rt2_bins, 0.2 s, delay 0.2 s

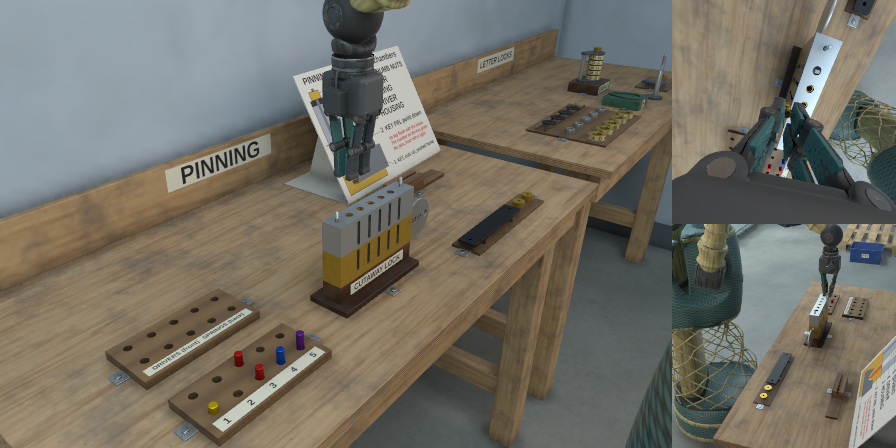R 589 -437 215, 0 0 -100, -94 33 0, 11. Camera 303 390 564, 32 -83 -46, -94 -35 -1

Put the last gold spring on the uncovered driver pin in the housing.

0 118 119 120 128 128 128 237
